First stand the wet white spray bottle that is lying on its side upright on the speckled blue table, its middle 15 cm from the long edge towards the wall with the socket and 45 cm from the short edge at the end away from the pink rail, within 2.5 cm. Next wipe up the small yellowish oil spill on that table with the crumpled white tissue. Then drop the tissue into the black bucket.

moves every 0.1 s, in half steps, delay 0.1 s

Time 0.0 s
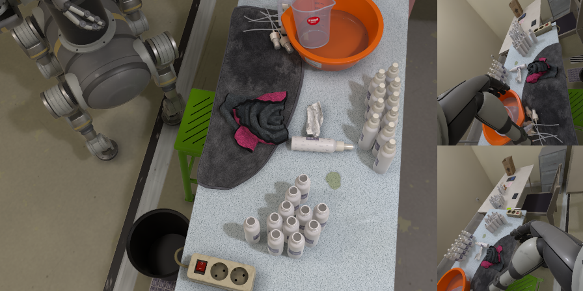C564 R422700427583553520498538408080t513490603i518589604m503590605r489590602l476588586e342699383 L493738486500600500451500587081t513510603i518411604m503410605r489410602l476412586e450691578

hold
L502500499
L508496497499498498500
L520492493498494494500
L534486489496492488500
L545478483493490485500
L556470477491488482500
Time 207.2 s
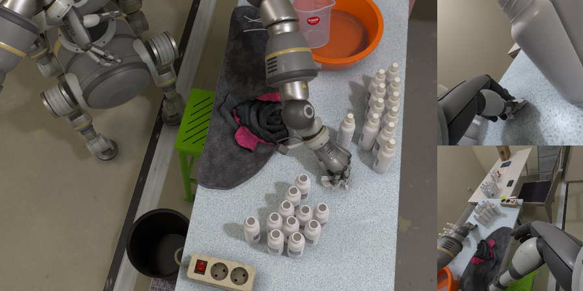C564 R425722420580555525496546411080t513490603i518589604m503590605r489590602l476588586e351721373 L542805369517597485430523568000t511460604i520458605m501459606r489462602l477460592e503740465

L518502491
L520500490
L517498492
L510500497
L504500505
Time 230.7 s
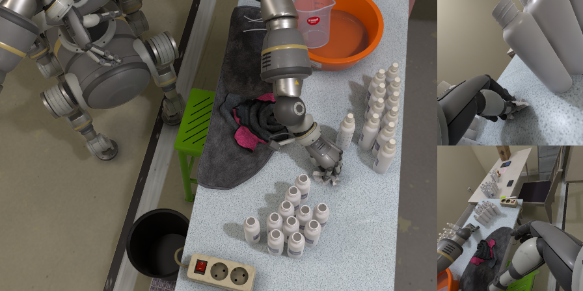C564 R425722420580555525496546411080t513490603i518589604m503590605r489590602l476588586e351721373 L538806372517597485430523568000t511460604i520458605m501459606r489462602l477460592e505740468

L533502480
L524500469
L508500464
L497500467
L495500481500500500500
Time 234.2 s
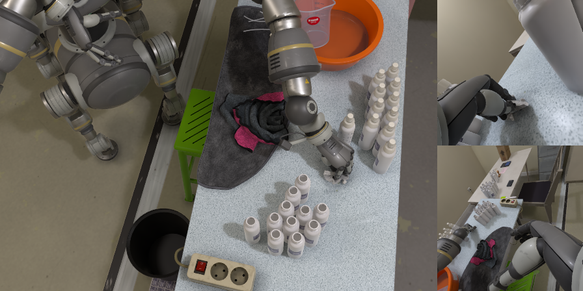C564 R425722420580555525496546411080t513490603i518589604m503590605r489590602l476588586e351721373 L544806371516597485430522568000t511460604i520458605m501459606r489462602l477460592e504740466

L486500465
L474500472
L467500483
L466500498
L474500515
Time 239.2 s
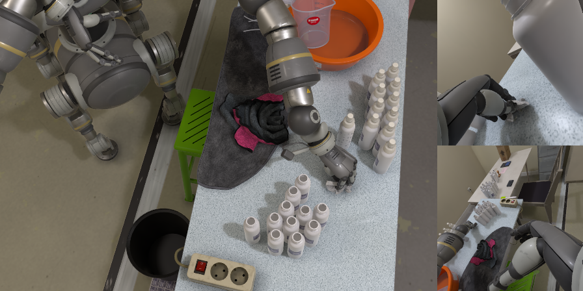C564 R425722420580555525496546411080t513490603i518589604m503590605r489590602l476588586e351721373 L544806365516597485430522568000t511460604i520458605m501459606r489462602l477460592e500740458

L462500506e510500520
L466502521
L478500534
L494500542
L514502537
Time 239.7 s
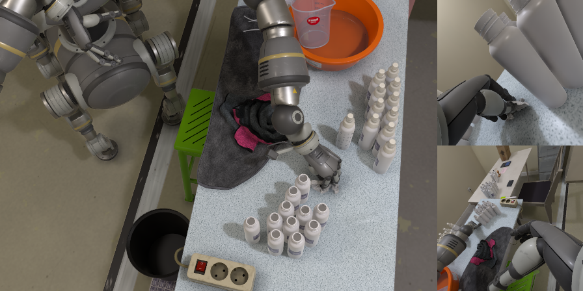C564 R425722420580555525496546411080t513490603i518589604m503590605r489590602l476588586e351721373 L536806368517597485430523568000t511460604i520458605m501459606r489462602l477460592e503740464

L528500526
L537500509
L542500493
L533502477
L522502466
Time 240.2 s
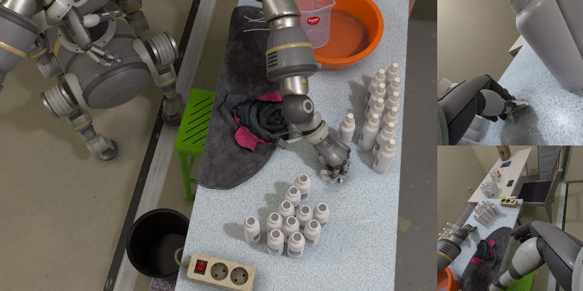C564 R425722420580555525496546411080t513490603i518589604m503590605r489590602l476588586e351721373 L543806372516597485430522568000t511460604i520458605m501459606r489462602l477460592e504740468

L502500460
L485502461
L471502472
L463500485
L476488495
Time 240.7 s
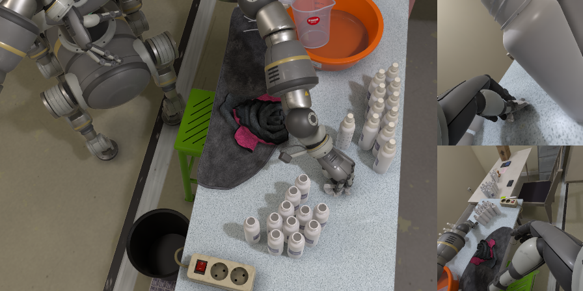C564 R425722420580555525496546411080t513490603i518589604m503590605r489590602l476588586e351721373 L543806363516597485430522568000t511460604i520458605m501459606r489462602l477460592e500742458

L496476498
L520468500500502500500
L537468499500506500500
L542474498500508500500
L536482498500506500500
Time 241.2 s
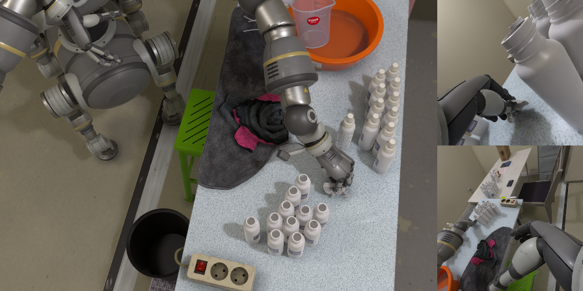C564 R425722420580555525496546411080t513490603i518589604m503590605r489590602l476588586e351721373 L542801363516597485431522569000t511460604i520458605m501459606r489462602l477460592e500739459

L522490499
hold
hold
hold
hold
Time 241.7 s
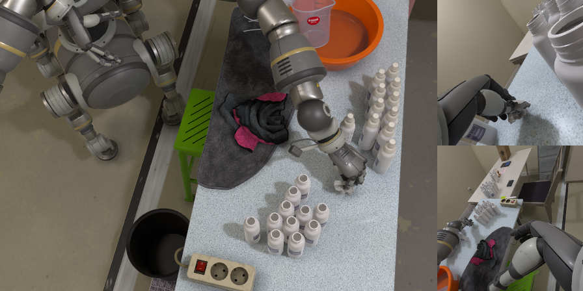C564 R425722420580555525496546411080t513490603i518589604m503590605r489590602l476588586e351721373 L549797362516597484433522571000t511460604i520458605m501459606r489462602l477460592e499740458

hold
hold
hold
hold
hold
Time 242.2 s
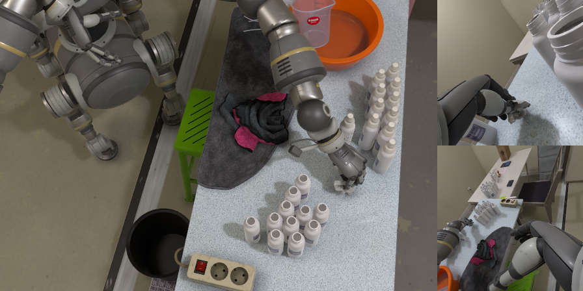C564 R425722420580555525496546411080t513490603i518589604m503590605r489590602l476588586e351721373 L549797362516597484433522571000t511460604i520458605m501459606r489462602l477460592e499740458

L490496507500504500500
L481490517498506501500
L468478534497510500500
L453472547497516500500
L441466558496518501500
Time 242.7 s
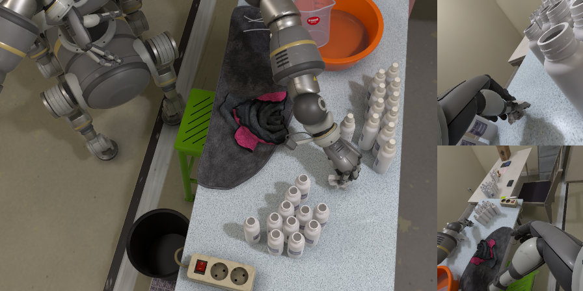C564 R425722420580555525496546411080t513490603i518589604m503590605r489590602l476588586e351721373 L546796365515597483435523573000t511460604i520458605m501459606r489462602l477460592e503736465

L436466562496518501500e529484596
L431466558496520501500e521490587
L427472549496524501500e513490573
L416476532496526501500e507494552
L408488515496528501500
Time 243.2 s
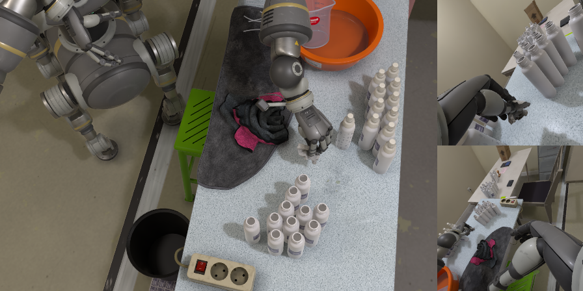C564 R425722420580555525496546411080t513490603i518589604m503590605r489590602l476588586e351721373 L526786381512596475451527583000t511460604i520458605m501459606r489462602l477460592e509731488

L402494500494532499500
L397496494493532500500
L395498492493532500500
L394500490493532500500
L394500490493534500500
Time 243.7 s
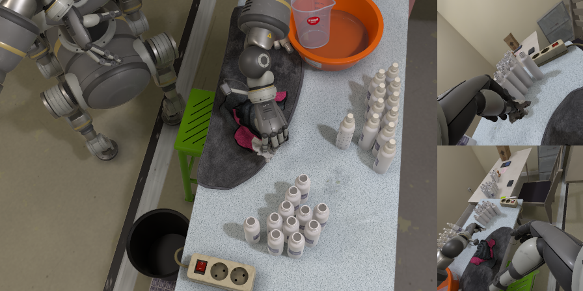C564 R425722420580555525496546411080t513490603i518589604m503590605r489590602l476588586e351721373 L499784382504595468477532592000t511460604i520459605m501459606r489462602l477460592e509731492

L394500490493534500500
L395504492493532500500e497516470
L398514492493530500500
L403528492493528500500
L404538490496526501500
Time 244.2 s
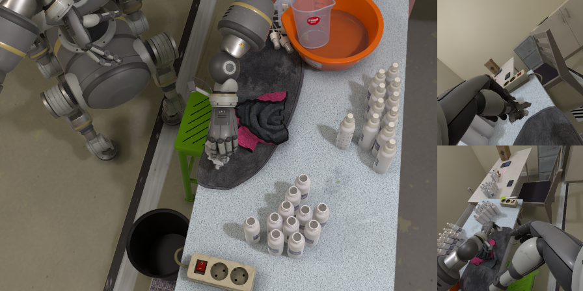C564 R425722420580555525496546411080t513490603i518589604m503590605r489590602l476588586e351721373 L470785379493592462505539592000t511459604i520459605m501459606r489462602l477460592e509734485

L404544490496526501500
L405548492494526499500
L408548492494524499500
L407548491493524500500
L405550492493526500500
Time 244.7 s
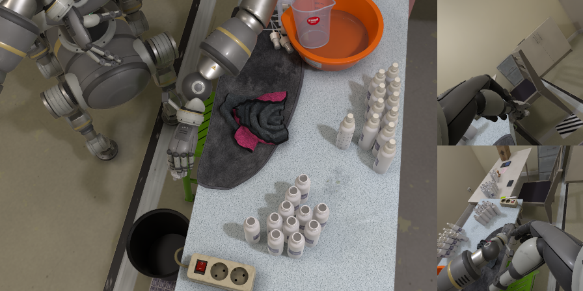C564 R425722420580555525496546411080t513490603i518589604m503590605r489590602l476588586e351721373 L443797376484590460527543586000t511459604i519459605m501458606r489462602l477460592e506745472

L408550492496526501500
L413544491496522501500
L421540493494520499500
L442530497494516499500e475552477
L465518497497510500500e484568502
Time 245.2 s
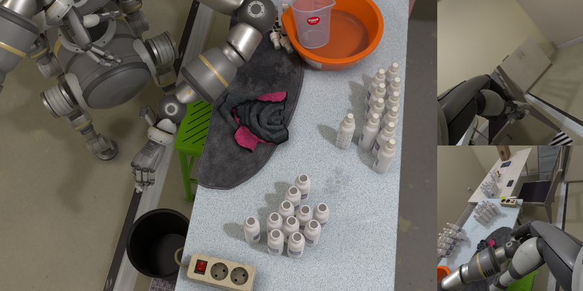C564 R425722420580555525496546411080t513490603i518589604m503590605r489590602l476588586e351721373 L419809374475588460545547576000t510459604i519459605m501458606r489462602l477460592e498759458

L486510498e491554512
Le498522507
L500498500
hold
hold
